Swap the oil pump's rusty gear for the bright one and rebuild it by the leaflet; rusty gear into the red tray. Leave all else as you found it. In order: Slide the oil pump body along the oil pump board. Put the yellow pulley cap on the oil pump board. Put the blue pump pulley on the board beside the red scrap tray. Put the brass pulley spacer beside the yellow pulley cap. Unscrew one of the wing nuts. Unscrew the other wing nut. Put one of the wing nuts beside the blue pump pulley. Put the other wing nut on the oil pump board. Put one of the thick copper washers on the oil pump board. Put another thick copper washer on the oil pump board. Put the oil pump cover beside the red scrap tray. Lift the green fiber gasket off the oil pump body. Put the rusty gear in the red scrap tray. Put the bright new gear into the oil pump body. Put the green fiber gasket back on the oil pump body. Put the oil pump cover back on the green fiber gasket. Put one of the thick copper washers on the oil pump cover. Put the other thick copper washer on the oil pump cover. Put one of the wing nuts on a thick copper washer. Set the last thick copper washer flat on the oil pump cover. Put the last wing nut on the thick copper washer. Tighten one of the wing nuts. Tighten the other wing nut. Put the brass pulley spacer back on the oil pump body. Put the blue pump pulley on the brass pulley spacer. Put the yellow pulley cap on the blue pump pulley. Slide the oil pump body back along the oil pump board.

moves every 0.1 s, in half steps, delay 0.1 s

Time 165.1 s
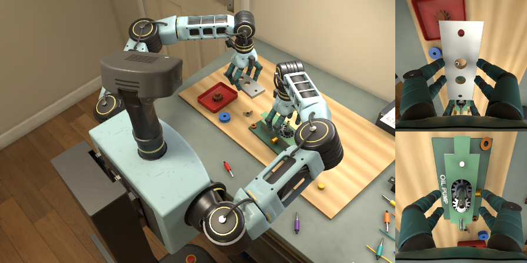C549 R547741460500600500419501442069t519457632i519543631m481543631r481457631e549675384 L517727502500600500583500556052t519533630i519465631m481465631r481533631e440674497

hold
R498482496t500505500i500495500m500494500r500506500
R500462496500502500500t500511500i500489500m500488500r500512500
R500434491500506500500t500511500i500489500r500512500
R502420486500512500500t500511500i500488500m500488500r500512500
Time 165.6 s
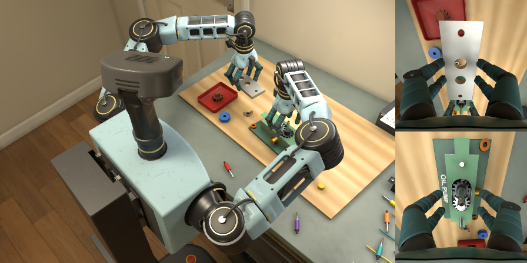C549 R547739460500600500419501442060t519462632i519539632m481538631r481462631e549674383 L517727502500600500583500556052t519533630i519465631m481465631r481533631e440674497

R503430476499524503500t500512500i500488500m500488500r500512500
R504454464499536503500t500504499i500495499m500495499r500505499
R508478458497544504500t500509497i500486496m500486496r500513496 L501496497
R510490454499548503500t500504499i500495499m500496499r500504499
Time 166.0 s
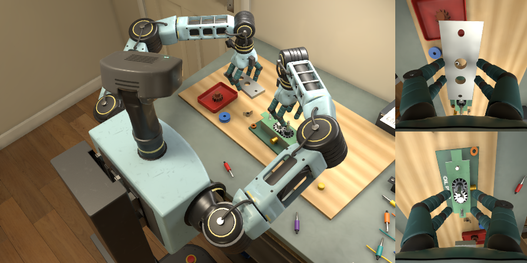C549 R547728457500600500412500452034t519475631i519526631m481525631r481475631e550669380 L517727502500600500583500556052t519533630i519465631m481465631r481533631e440674497

R509498452499548503500t500509498i500488497m500488497r500511497
R508502453499548503500t500500501i500499501m500499501r500501501e515486463
R508504453497548504500t500497502i500504502m500504502r500497502
R506508454497548504500i500506502m500506502 L499496494
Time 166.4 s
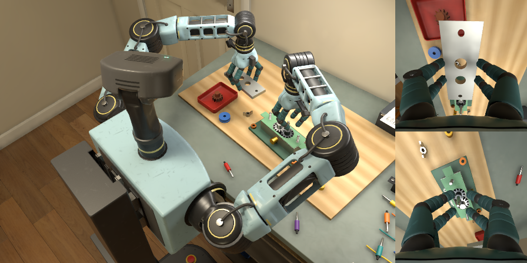C549 R549727450499600500402499479018t519482630i519516629m481516629r481484629e553667373 L517727502500600500583500556052t519533630i519465631m481465631r481533631e440674497

R506512454499548503500t500498500 L506498486
R508518453499548503500 L517496471
R508522453500548504500r500499500 L533496447
R509524452500548504500 L551494424500498500500
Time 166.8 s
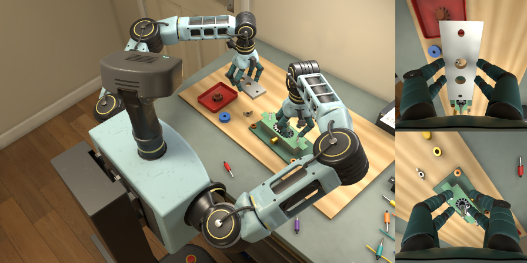C549 R550729442497600500400497507027t519478631i519522631m481521631r481479631e555665366 L518727500500600500583500556052t519533630i519465631m481465631r481533631e441674497

R508524455500548504500 L562496405
R508524455501548502500 L569496397
R508524453501548502500 L570496395
R506524454501548502500 L570496395499500498500
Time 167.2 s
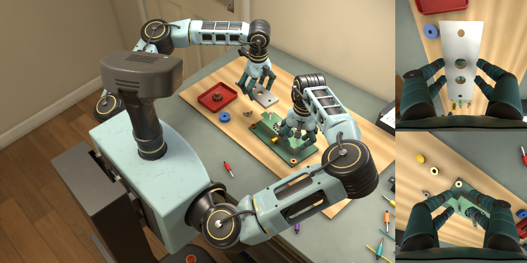C549 R552733435495600502406495535028t519478631i519522631m481522631r481478631e558665358 L528727486499600501582500557052t519533630i519465631m481465631r481533631e452673492

R506524454500548504500 L568496396
R507524456502548504500 L563496403
R506524454501548502500 L550496423
R507524456501546502500e502500461 L536500443
